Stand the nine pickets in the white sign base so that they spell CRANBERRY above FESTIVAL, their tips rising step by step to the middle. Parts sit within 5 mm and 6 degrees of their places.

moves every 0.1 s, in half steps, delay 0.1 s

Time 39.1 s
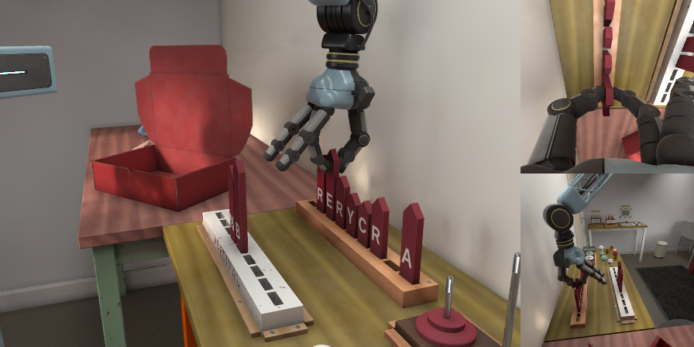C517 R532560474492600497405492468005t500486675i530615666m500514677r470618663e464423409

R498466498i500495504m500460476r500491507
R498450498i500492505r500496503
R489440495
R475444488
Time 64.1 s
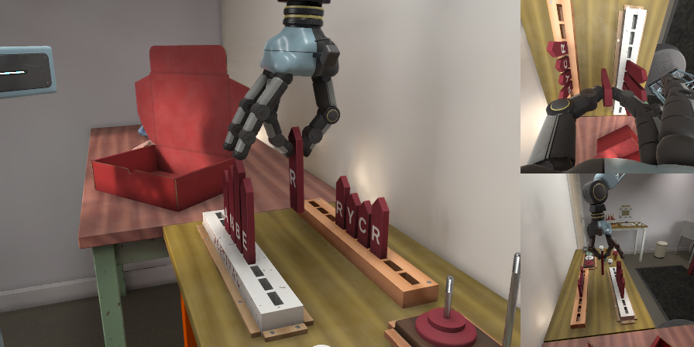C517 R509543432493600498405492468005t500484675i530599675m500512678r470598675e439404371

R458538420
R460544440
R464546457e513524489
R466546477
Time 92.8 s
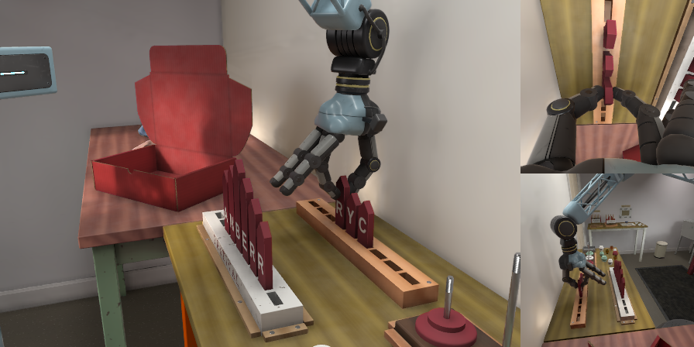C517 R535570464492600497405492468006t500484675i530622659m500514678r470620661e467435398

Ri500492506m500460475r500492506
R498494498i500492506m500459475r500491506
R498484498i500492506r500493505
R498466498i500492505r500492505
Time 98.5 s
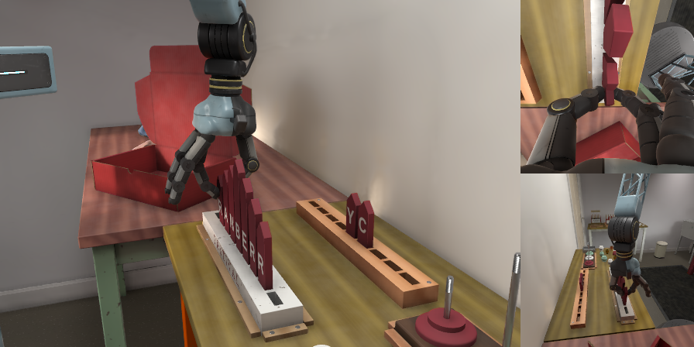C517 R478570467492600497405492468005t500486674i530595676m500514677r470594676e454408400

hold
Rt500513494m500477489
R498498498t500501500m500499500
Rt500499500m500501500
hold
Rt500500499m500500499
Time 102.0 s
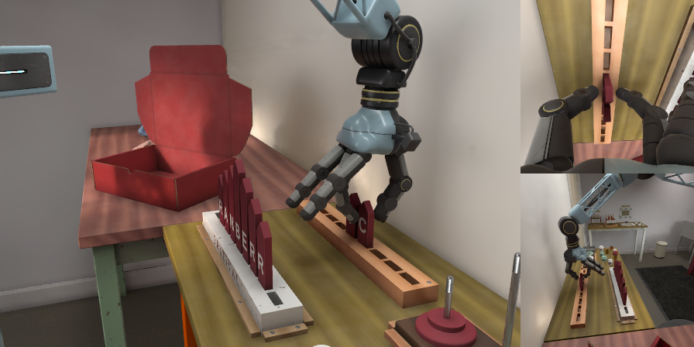C517 R542575443492600497405492468030t500473676i530624657m500525678r470625657e466440387

hold
hold
hold
Rt500504500m500497500
Rt500505500m500496500
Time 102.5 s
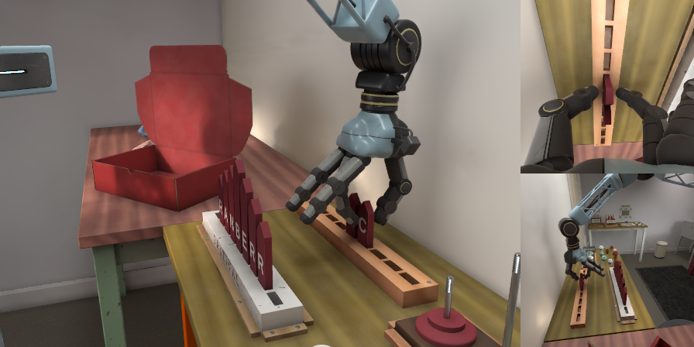C517 R542575443492600497405492468030t500473676i530624657m500525678r470625657e466440387

Rt500505500m500496500
Rt500505500m500496500
Rt500505500m500496500
Rt500505500m500496500
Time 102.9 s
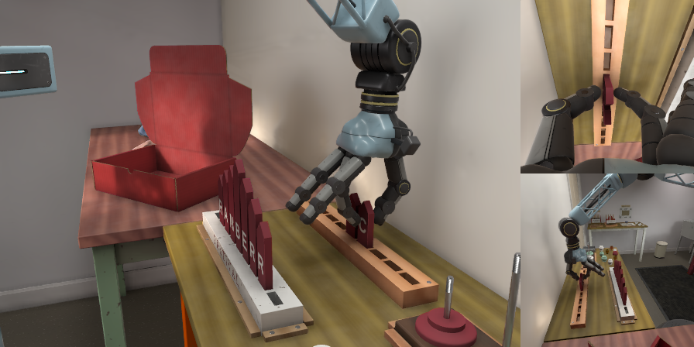C517 R542575443492600497405492468020t500478676i530624657m500521678r470625657e466440387

Rt500505500m500496500
Rt500505500m500496500
Rt500505500m500496500
Rt500505500m500495500
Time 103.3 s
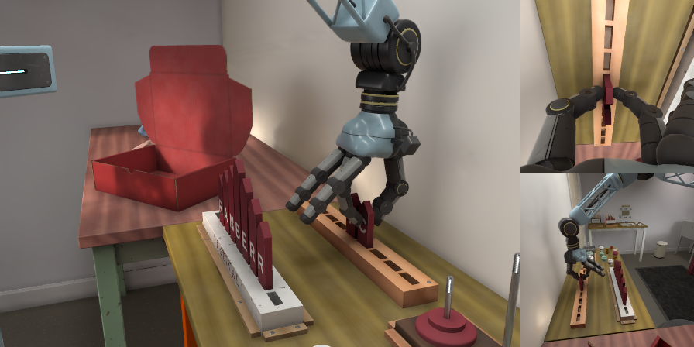C517 R542575444492600497405492468010t500483676i530624657m500517678r470625657e466440387

Rt500505498i500499501m500492497r500499501
Rt500515493i500494505m500476488r500494505
R498502498t500524486i500493506m500462477r500493506
Rt500526485i500492506m500460475r500492506
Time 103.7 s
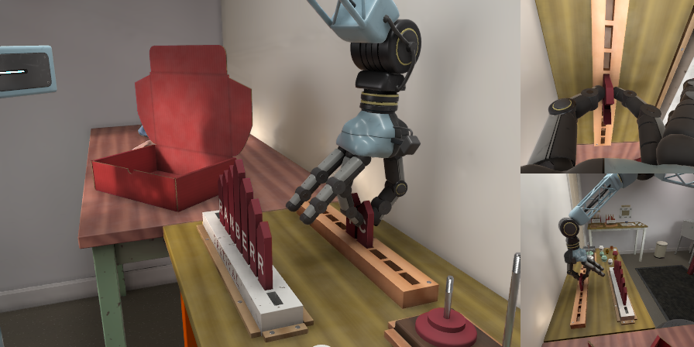C517 R542575444492600497405492468006t500486676i530622660m500515677r470622659e466440387

R498494498t500527486i500492506m500459476r500492506
R498482498t500526486i500492506r500492506
R498466498i500492505r500492505
R498450498i500492505r500492505
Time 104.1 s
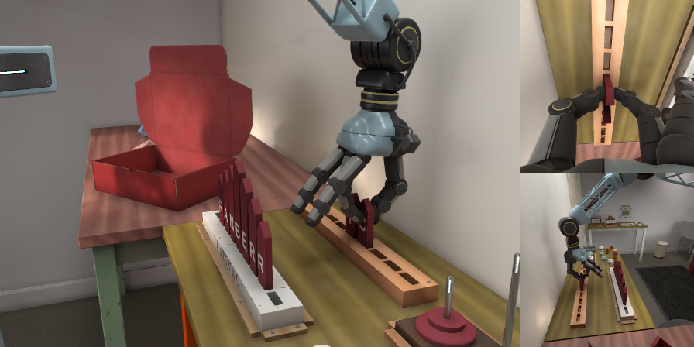C517 R542573443492600497405492468005t500487675i530612667m500515677r470613666e465438387

R487438495i500492505r500492505
R473434491i500492505r500492505
R455436496i500492505r500492505
R445436514i500493504r500492504e483456510
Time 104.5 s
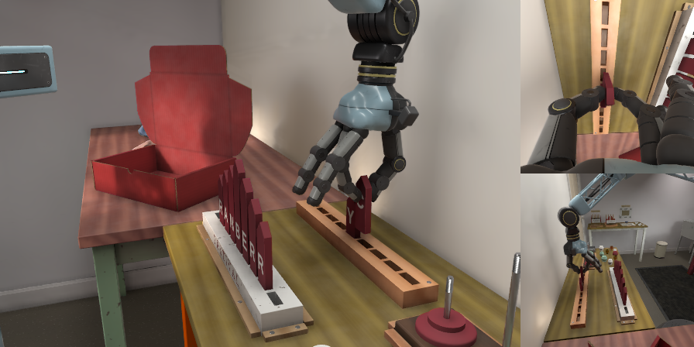C517 R539561443493600497405492468005t500487675i530603673m500515677r470603672e460427385

R438440538
R433448557
R427458574r500497501
R424466582
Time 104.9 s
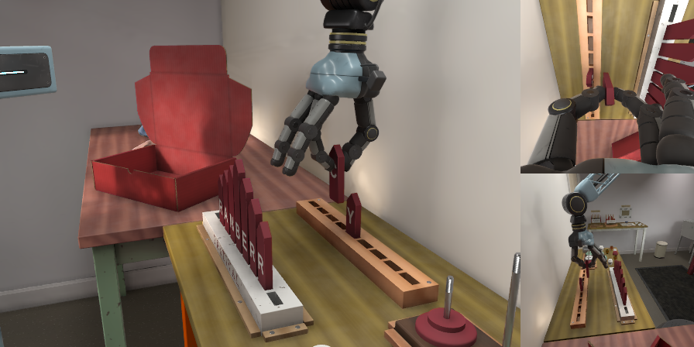C517 R526550451493600497405493469005t500487675i530598676m500515677r470596676e454415387

R418480581
R409496573
R404512566
R401526560
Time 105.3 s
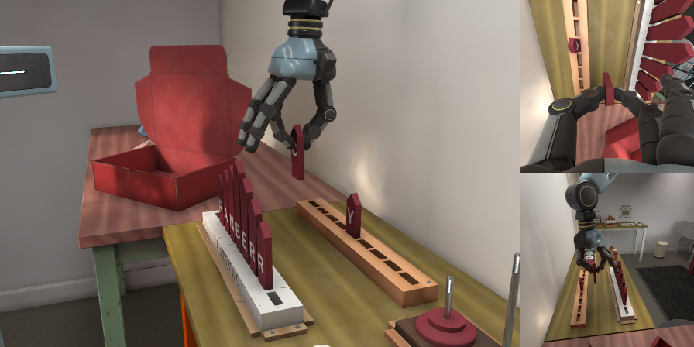C517 R509547467493600497405492469005t500487675i530597676m500515677r470594676e451406395

R402538550
R404548542e523516552
R412554529
R421558518
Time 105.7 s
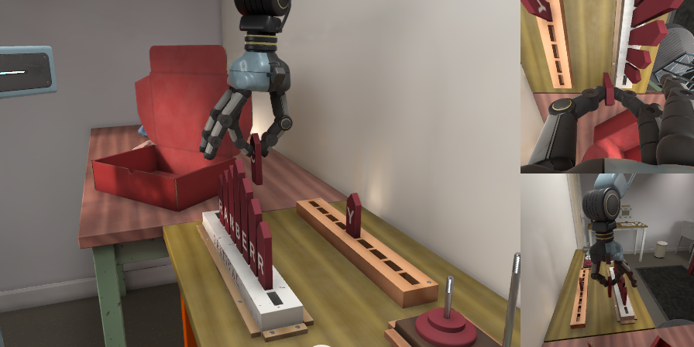C517 R490555477493600497405492468005t500487675i530597676m500515677r470594676e452405402

R438556506
R454550499
R473538491
hold
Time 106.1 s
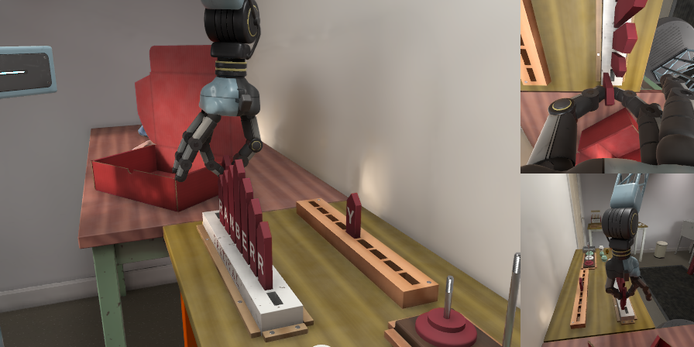C517 R479565479493600497405492468005t500487675i530597676m500515677r470594676e454407407

hold
hold
hold
R498502498
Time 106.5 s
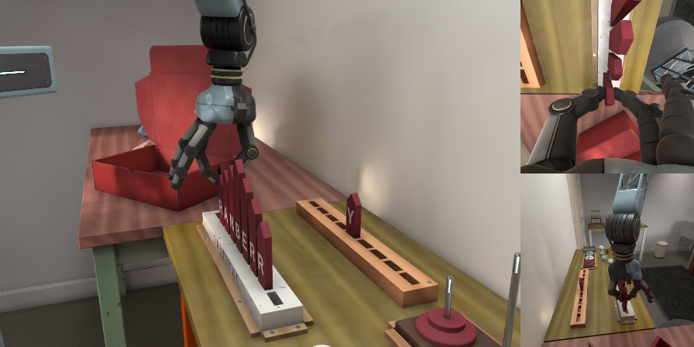C517 R478567478492600497405492468005t500487675i530597676m500515677r470594676e455407407

R494502497
R489504495
R487504495
R487504495
R491506495
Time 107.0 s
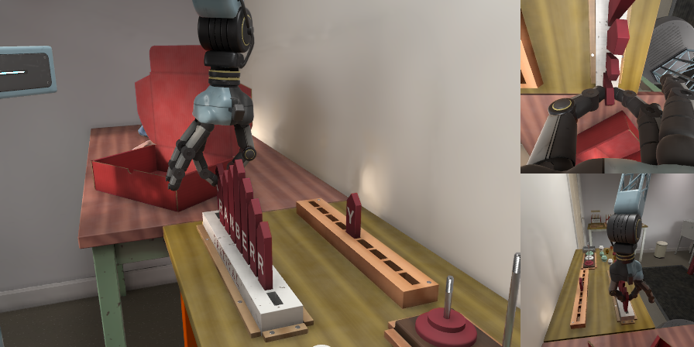C517 R476567478492600497405492468005t500487675i530597676m500515677r470594676e454407407

R493508495
R496512496
R496512498
R498512498
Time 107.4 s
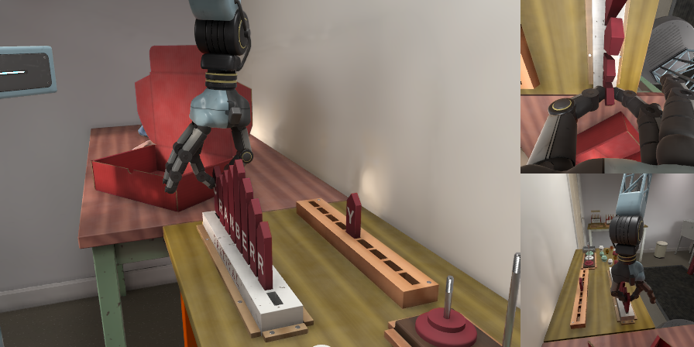C517 R475569477492600497405492468005t500487675i530597676m500515677r470594676e455408408

R498512498
R498512498
R498512498
R500512498
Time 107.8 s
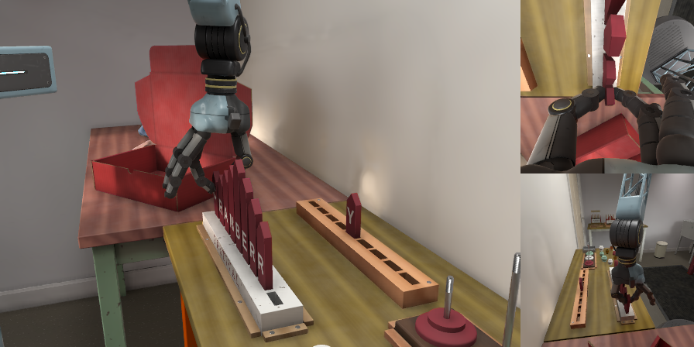C517 R475571477492600497405492468005t500487675i530597676m500515677r470594676e456409408

R500512498
R498512498
R498512498
R498512498
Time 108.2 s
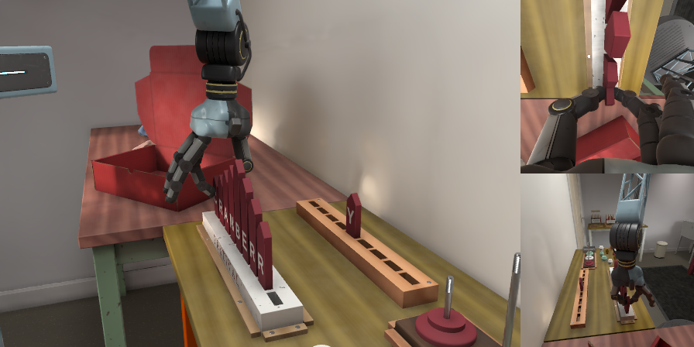C517 R475573477492600497405492468005t500487675i530597676m500515677r470594676e457411409

R498514498
R498514498
R498500498
hold
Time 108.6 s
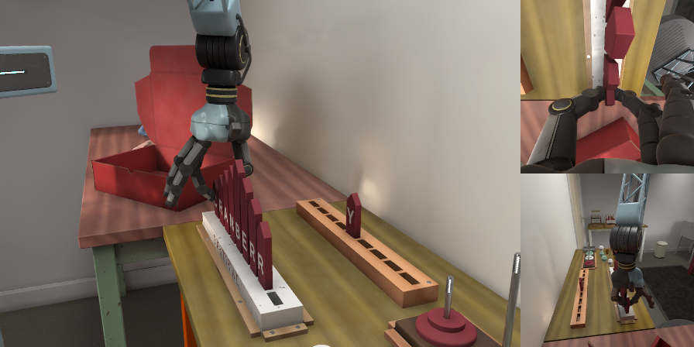C517 R475575477493600497405492468005t500487675i530597676m500515677r470594676e458411410

hold
hold
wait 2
Rt500522489i500499500m500464480
R498498498t500509496m500484493
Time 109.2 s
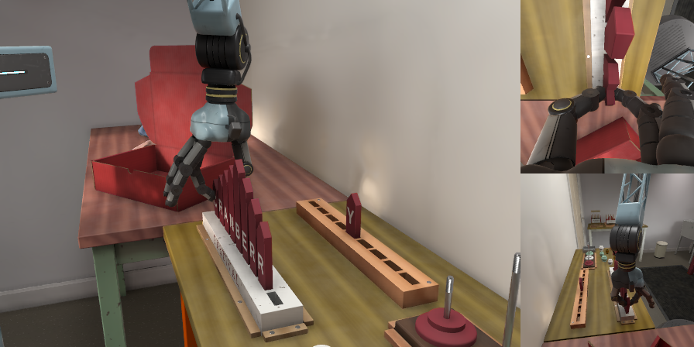C517 R475575477492600497405492468005t500487675i530597676m500515677r470594676e457411410

Rt500499500i500501500m500499500
Ri500501500m500501500
R500502498
Rt500500499m500500499
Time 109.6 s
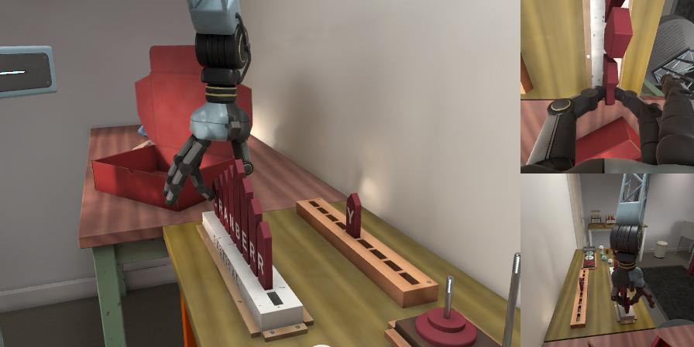C517 R475574477492600497405492468009t500485675i530598676m500517678r470594676e457411410

Rt500498499m500501499
R498498498t500492500i500506497m500505500r500507497
R498490498t500487500i500514491m500510500r500518490
R498480498t500489501i500515491m500508501r500520489
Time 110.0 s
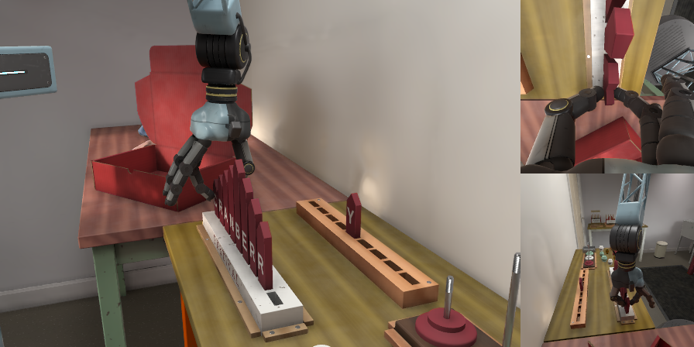C517 R475574477492600497405492468019t500479675i530603673m500521677r470601673e457411409

R498464498t500493501i500514490m500504501r500519488
R500450498i500515489r500514490
R512440503i500512491r500509492
R525438508r500506495
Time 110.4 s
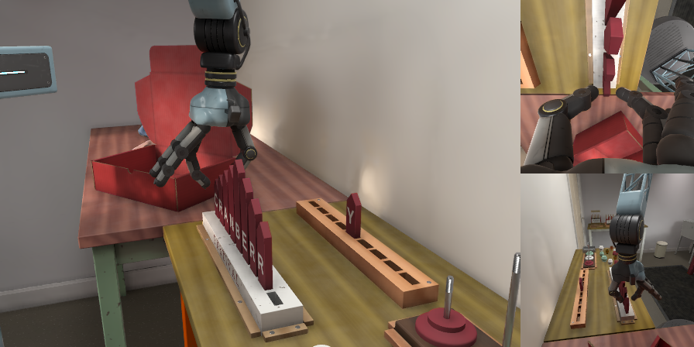C517 R476564477493600497405492468030t500472676i530621660m500526678r470622660e453405407

R547442505i500503497r500503497
R564450496i500502498r500505496
R581460482i500503497r500503497
R592468473
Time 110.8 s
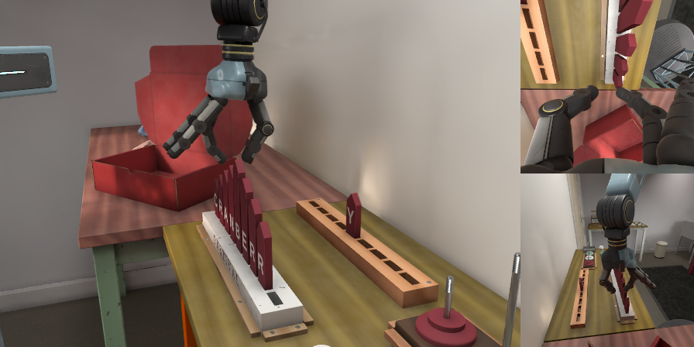C517 R488554477492600497406492468030t500472676i530622660m500526678r470624658e451403402

R601480464
R606490459
R608502455
R606512451
